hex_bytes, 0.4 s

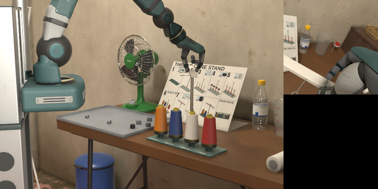R 195 197 1557, 2 95 32, 100 0 -7, 10, tips 16 27 125, 16 60 126, 7 44 66. Base. Camera 1233, 0 19 98, 100 0 0

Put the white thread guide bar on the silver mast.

7FA7FF8068147A47B1FFF800800800800800800800800800800800800
